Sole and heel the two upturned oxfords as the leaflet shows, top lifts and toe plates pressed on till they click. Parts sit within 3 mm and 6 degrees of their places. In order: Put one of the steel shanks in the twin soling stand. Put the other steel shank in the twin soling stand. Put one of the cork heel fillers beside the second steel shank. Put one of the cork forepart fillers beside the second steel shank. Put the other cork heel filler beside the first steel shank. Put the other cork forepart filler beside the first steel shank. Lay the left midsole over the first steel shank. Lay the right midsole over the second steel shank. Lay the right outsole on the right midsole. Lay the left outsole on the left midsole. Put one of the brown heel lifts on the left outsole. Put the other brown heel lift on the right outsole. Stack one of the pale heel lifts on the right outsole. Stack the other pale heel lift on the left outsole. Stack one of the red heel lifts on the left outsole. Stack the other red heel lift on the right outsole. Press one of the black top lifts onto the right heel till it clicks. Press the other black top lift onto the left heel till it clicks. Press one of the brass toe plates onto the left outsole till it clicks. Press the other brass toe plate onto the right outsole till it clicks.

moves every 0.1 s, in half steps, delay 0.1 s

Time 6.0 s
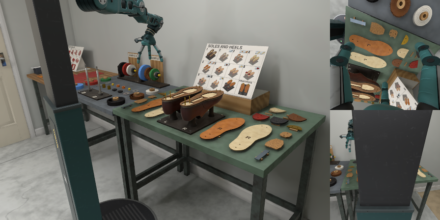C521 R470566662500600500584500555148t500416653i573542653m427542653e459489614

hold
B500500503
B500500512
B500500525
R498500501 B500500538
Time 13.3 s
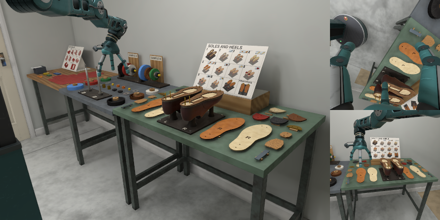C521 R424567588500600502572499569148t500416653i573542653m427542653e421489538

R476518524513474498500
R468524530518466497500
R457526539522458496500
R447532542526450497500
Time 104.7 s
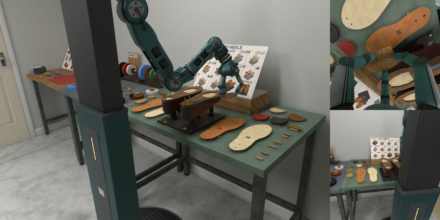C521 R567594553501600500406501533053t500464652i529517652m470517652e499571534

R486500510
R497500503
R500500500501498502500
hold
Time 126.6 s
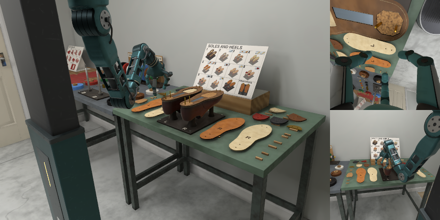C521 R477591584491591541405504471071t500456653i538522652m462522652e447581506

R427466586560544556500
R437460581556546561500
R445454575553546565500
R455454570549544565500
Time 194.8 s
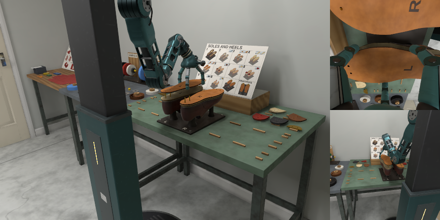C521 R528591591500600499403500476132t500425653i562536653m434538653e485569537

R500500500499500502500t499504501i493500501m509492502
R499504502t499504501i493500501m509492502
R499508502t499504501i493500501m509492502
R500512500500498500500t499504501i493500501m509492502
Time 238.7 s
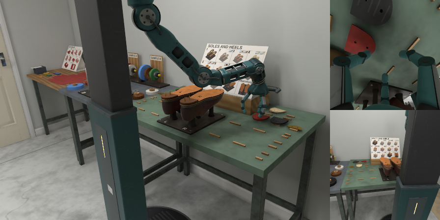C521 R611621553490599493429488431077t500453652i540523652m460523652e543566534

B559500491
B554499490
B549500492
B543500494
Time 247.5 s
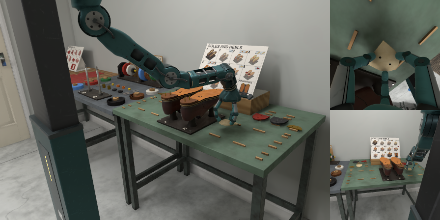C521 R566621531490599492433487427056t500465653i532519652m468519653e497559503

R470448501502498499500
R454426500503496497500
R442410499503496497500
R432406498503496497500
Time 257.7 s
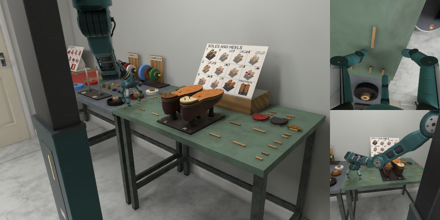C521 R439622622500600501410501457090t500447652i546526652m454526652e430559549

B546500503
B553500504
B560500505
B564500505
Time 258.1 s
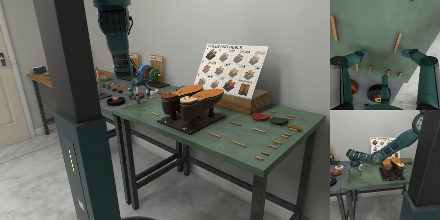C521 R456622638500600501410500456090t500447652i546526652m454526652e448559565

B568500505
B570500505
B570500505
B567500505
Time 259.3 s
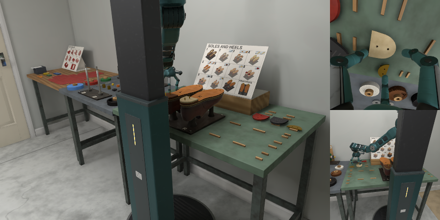C521 R500623682499600500412500453090t500447652i546526652m454526652e494558608

hold
hold
hold
hold
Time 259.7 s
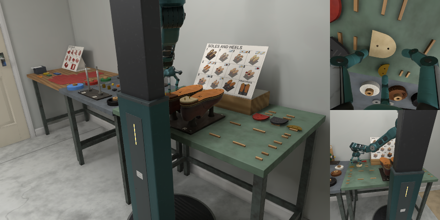C521 R499622682500600501412500453090t500447652i546526652m454526652e495559609

R516508496
R528516490
R531532487
R526544489498500499500
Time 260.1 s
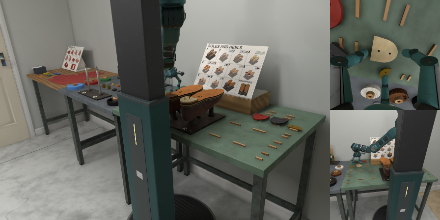C521 R503625681500600501412500453090t500447652i546526652m454526652e496560608

R516542495
R506528500
R500514500
hold
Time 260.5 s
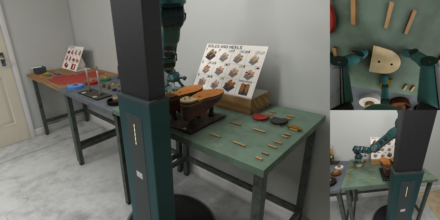C521 R506633680500600500412500453090t500447652i546526652m454526652e498560608

hold
hold
Rt500503500i497499500m502499500
Rt500505500i496497500m504497500
Rt500505500
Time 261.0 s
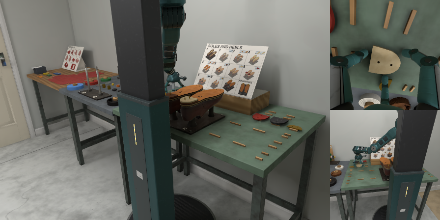C521 R506633680500600500412500453088t500448652i545526652m455526652e498560608

Rt500505500i496497500m504497500
Rt500505500i496498500m504498500
Rt500505500i496498500m504498500
Rt500505500i496498500m504498500
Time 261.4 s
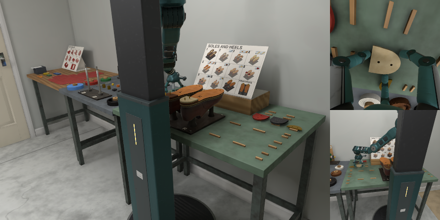C521 R506633680500600500412500453076t500454652i540523652m460523652e498560608

Rt500505500i496498500m504497500
Rt500501500i496498500m501500500
Rt500503499i496498499m504498499
Rt500506499i492496499m508495499
hold
R500498500m507496499
R500492500
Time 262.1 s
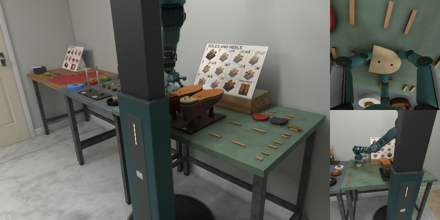C521 R506633680500600500412500453070t500458652i538522653m462522653e498560608

R502482501
R508462500500502500500
R521448500500504500500
R543456496500508500500
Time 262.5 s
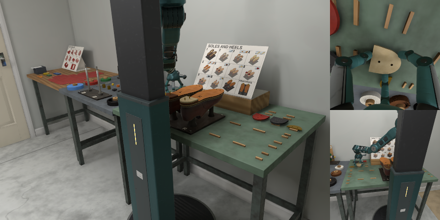C521 R507628680500600500412500453070t500458652i538522653m462522653e498561607

R560476495500512500500
R558490495500512500500
R545496497500510500500
R523500499
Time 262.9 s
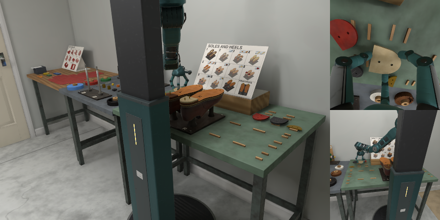C521 R518622679500600500408500461070t500458652i538522653m462522653e504562606

R506500500500502500500
hold
hold
B499500500
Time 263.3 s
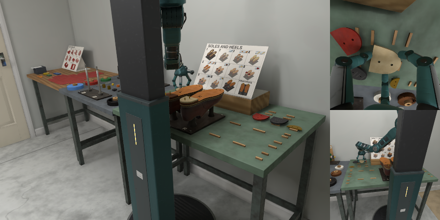C521 R520622679500600500407500462070t500458652i538522653m462522653e504562606

B495500501
B486500501
B475500500
B465500500
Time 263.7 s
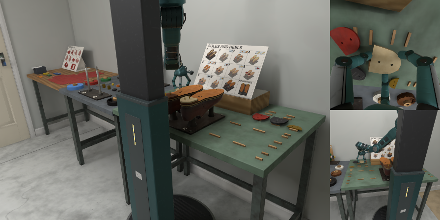C521 R518623677500600500407499462070t500458652i538522653m462522653e500562603

B456500500
R497496497 B447500500
B441500500
B436500500
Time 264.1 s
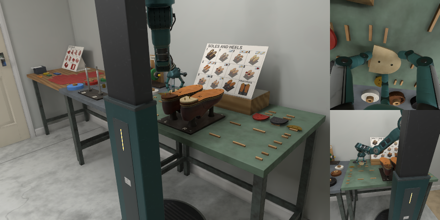C521 R503622663500600500408500462070t500458652i538522653m462522653e485562588

B433500500
B430500500
B430500501
B431500501
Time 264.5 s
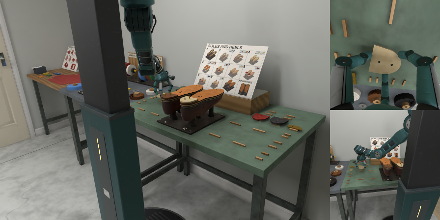C521 R482622644500600500408500462070t500458652i538522653m462522653e463562568

B434500501
B438500500
B445500500
B452500500
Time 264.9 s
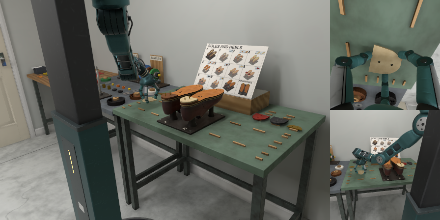C521 R461622625500600500408500462070t500458652i538522653m462522653e444562550

B460500500
B469500500
B479500500
B490500500
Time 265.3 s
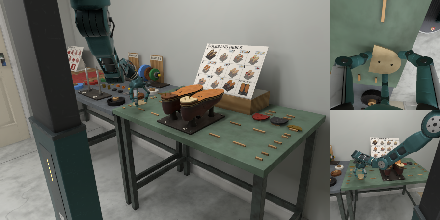C521 R449622614500600500408500462070t500458652i538522653m462522653e434562541

hold
hold
R511492497 B500500500
R518476489500498500500
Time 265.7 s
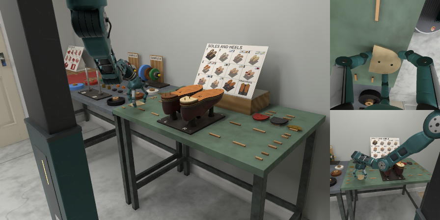C521 R449622613500600500408500462070t500458652i538522653m462522653e434562540

R532456476
R548438467500496500500
R561428458
R567424452498494499500
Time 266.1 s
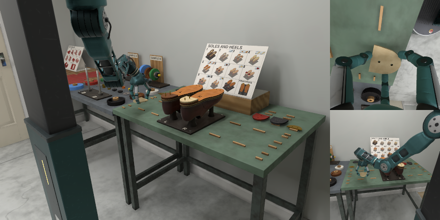C521 R457612608500600501408500460070t500458652i538522653m462522653e438567535

R568424448498494499500
R565426445498494501500
R565430438498494501500
R567438433498494499500
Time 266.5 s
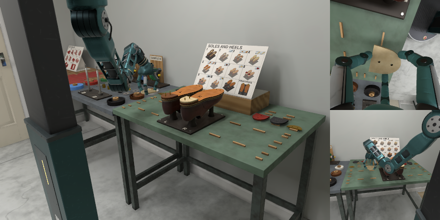C521 R471596596500600500410500456070t500458652i538522653m462522653e445569531

R565458430498494499500
R560478433500494500500
R544492446500494500500
R525498466
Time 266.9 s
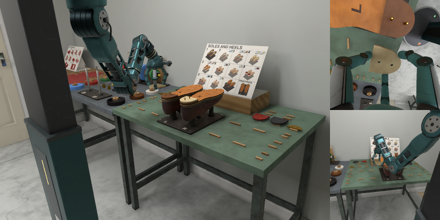C521 R483588584500600500412500453070t500458652i538522653m462522653e450571526

R509500484
R503500497498500499500
hold
hold
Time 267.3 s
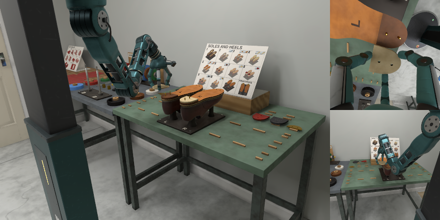C521 R486588579500600500413500451070t500458652i538522653m462522653e452573524

R510500486
R525500472
R541502454
R551504444500498500500
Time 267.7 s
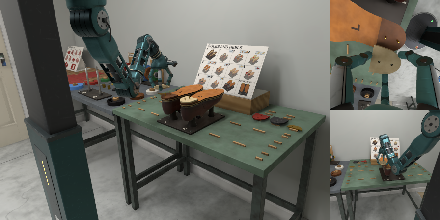C521 R490588575500600499413500451070t500458652i538522653m462522653e454574521

R541508454
R525512474
R509510490
hold
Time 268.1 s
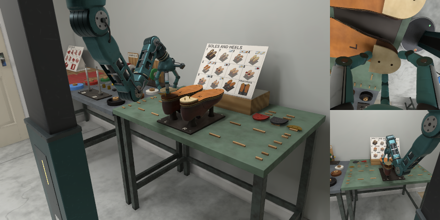C521 R497590567500600499413500450070t500458652i538522653m462522653e456576516

hold
hold
R500504500
R500510500
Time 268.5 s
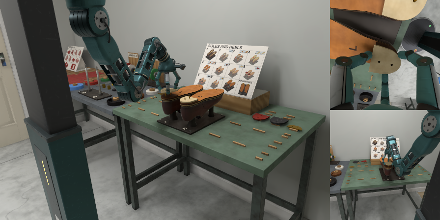C521 R497590567500600499413500450070t500458652i538522653m462522653e456576516

R500514500
R500518500
R500520500
R500520500
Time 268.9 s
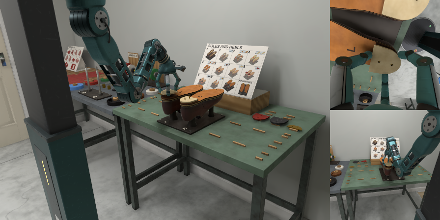C521 R497594567500600499413500450070t500458652i538522653m462522653e455577514

R500514500
hold
hold
hold
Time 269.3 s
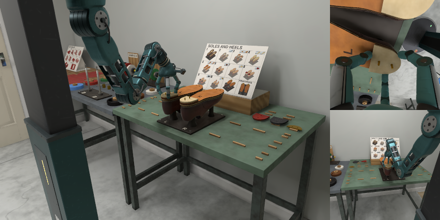C521 R497596567500600499413500450070t500458652i538522653m462522653e454577513

Rt500502499i496498499m504498499
Rt500501500i499500500m501500500
Rt500499500i501501500m499500500
Rt500498500i502501500m498501500
Rt500498500i502501500m498501500
Rt500497500i502501500m497501500
Rt500492500i506504500m494504500
Rm495503500
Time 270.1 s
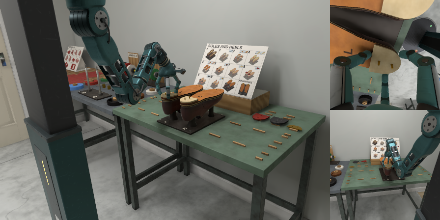C521 R497596567500600499413500450079t500453652i541524653m458524653e454577513

hold
hold
R499494502
R499482504
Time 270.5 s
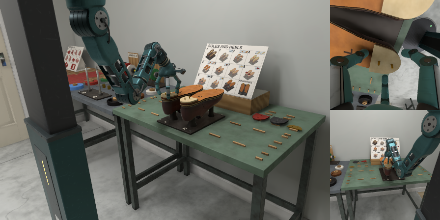C521 R497596567500600499413500450088t500448652i545526653m455526653e454577514

R495472524498494501500
R486470552495484503500
R475478580494476506500
R466490598494472506500
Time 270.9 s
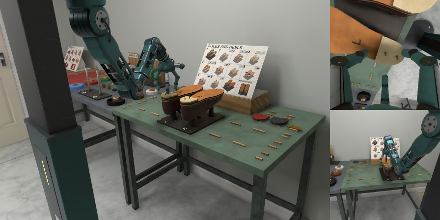C521 R494590577498600496419496442088t500448652i545526653m455526653e456572523

R459498607492472506500
R451498604494472506500
R447498599494472506500
R445500590496472505500
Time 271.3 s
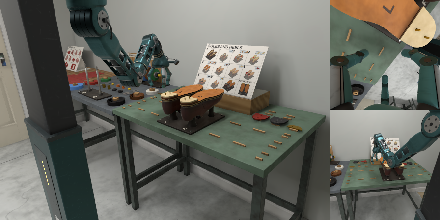C521 R484590599495599489433489427088t500448652i545526653m455526653e455561537

R452512573496478505500
R468534549499486504500
R483564528499492502500
R493590510
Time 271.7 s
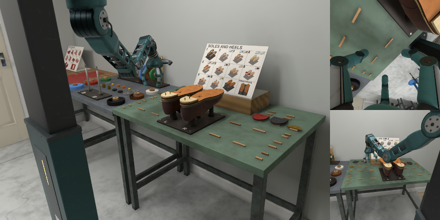C521 R477597610494599486442485420088t500448652i545526653m455526653e453556543

R498604499
R501602498
R501584498
R502556501
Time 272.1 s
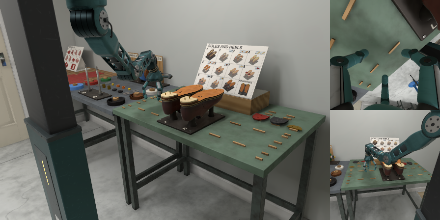C521 R477617610494599485443484419088t500448652i545526653m455526653e452559541

R502530501
hold
hold
hold
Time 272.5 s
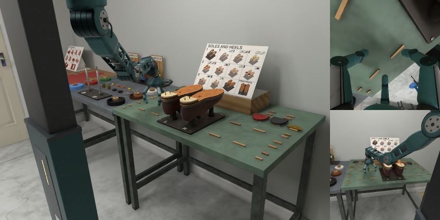C521 R477621610494599486443485419088t500448652i545526653m455526653e452559541

B502500500
B508500502
B518500504
B528500506
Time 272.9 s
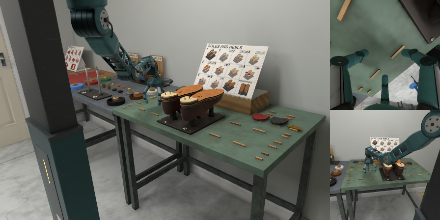C521 R478620612494599487443486419088t500448652i545526653m455526653e454559543

B537500507
B544500509
B552501510
B558501512
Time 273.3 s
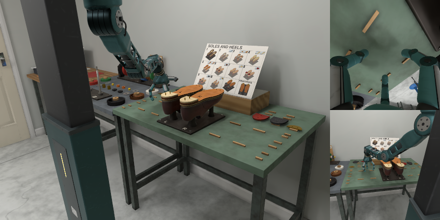C521 R488621627494599486445485418088t500448652i545526653m455526653e465559556

B563501511
B567501511
B570501513
B572501513
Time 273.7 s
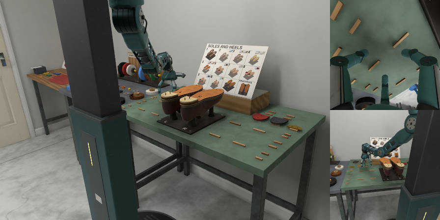C521 R502621649495599486448485416088t500448652i545526653m455526653e482559578

B571501513
B570501513
B567501513
B563501511
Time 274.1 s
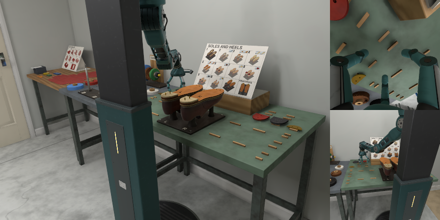C521 R516621673495599486451485414088t500448652i545526653m455526653e499559601

B557501510
B551500509
B544500508
B536500507
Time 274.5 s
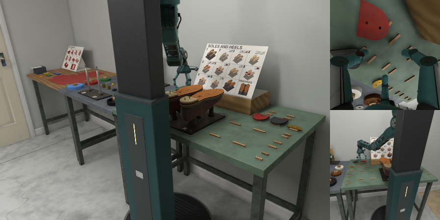C521 R527621691496599485454485413088t500448652i545526653m455526653e511559618

B527500506
B518500504
R497498497 B509500502
hold
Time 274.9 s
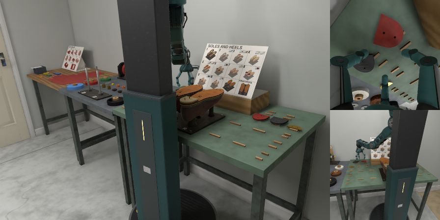C521 R530621698496599485455485412088t500448652i545526653m455526653e515559625

hold
hold
hold
hold
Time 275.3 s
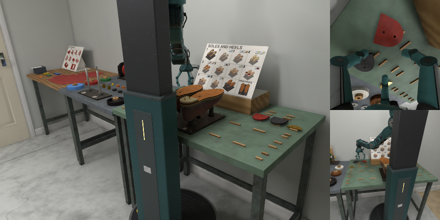C521 R530621697496599486455485412088t500448652i545526653m455526653e515559625

hold
hold
hold
R511500497t500505500i496498500m504498500
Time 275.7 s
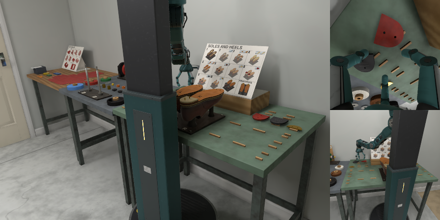C521 R530621698496599485455485412088t500448652i545526653m455526653e515559625

R527500494
R550500488t500505500i496498500m504498500
R565502485502502499500t500505499i494496499m506496499
R559510485t500515497i481489495m519489495
